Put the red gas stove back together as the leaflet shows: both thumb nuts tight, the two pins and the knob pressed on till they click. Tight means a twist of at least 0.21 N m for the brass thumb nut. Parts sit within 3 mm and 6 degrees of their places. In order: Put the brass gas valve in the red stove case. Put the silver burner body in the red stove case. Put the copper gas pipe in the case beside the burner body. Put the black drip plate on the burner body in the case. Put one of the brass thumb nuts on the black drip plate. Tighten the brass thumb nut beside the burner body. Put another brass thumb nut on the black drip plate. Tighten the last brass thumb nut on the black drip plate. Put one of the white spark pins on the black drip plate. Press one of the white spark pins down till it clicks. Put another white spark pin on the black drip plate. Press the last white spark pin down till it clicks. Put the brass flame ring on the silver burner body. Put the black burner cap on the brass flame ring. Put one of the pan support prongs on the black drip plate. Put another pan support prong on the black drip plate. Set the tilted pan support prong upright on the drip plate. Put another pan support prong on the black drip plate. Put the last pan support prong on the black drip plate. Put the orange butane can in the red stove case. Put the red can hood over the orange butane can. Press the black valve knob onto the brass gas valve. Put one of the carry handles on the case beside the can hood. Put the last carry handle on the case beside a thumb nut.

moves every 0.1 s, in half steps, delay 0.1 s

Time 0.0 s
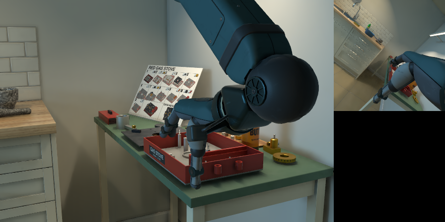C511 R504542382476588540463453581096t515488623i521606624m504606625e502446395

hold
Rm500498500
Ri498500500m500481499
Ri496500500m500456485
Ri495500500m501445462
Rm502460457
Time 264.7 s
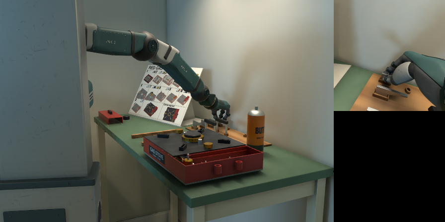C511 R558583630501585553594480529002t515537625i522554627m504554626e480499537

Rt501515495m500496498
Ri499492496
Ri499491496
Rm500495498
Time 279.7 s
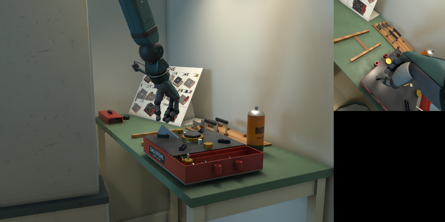C511 R495559532467594497583530546014t515532624i521561626m504561625e457427482

R509498497486562537500
R508498496483562534500
R506498496479562531500
R506498496478562529500
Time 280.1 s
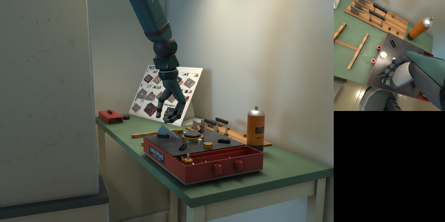C511 R496558532444583507583556500014t515532624i521561626m504561625e461431484

R506498496475562526500
R503500497471562524500
R503498499468562521500
R501496498465560518500
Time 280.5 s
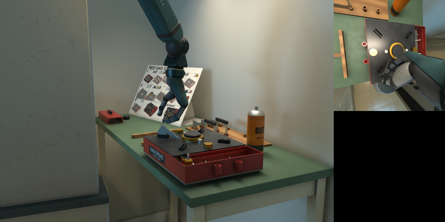C511 R496557531437576518564564457014t515532624i521561626m504561625e464435487

R500496500462560515500
R500498500458558512500
R500496500455556509500
R499496502452554506500
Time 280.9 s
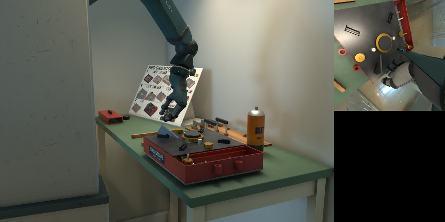C511 R497556531440577523525545414014t515532624i521561626m504561625e470445493

R499496502449550502500
R499496502448546500500
R501496503450538499500
R501498503457530497500
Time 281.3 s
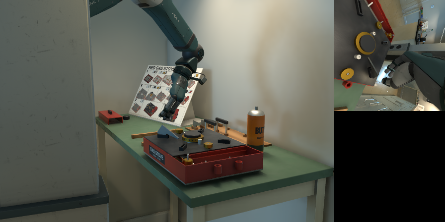C511 R497555531447584511492508401014t515532624i521561626m504561625e474457500

R499498502468522496500
R500500500478514497500
R500500500490506499500
hold
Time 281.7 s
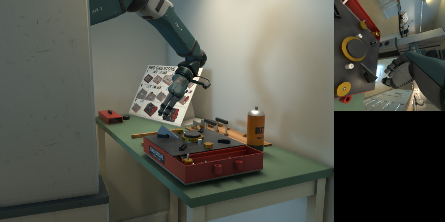C511 R497555531450587502480491402014t515532624i521561626m504561625e475463503

R500500500500500500500
hold
R502500501
R505500510509494499500
R511500525521488499500
R517500539533480496500
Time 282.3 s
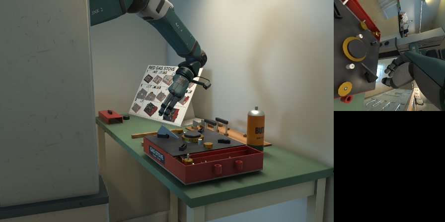C511 R498555533450587505483496402014t515532624i521561626m504561625e474462503

R523500547540476492500
R525500552543472491500
R528498555544468489500
R528500557542466486500
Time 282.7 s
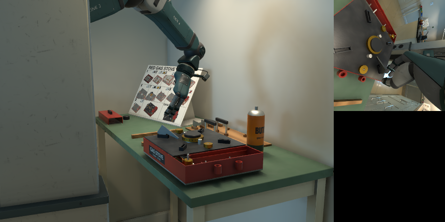C511 R503555544452585521503525403014t515532624i521561626m504561625e472458502

R528500557543466484500
R528500557542464482500
R528500557538464481500
R528498557536462480500
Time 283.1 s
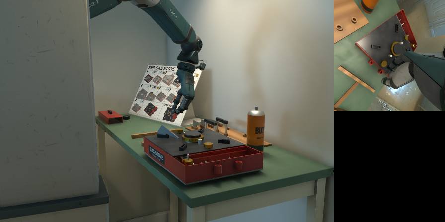C511 R509555558454582534532551420014t515532624i521561626m504561625e470454501

R527500559535462478500
R527500559533462475500
R527500559532462472500
R527500559530462472500
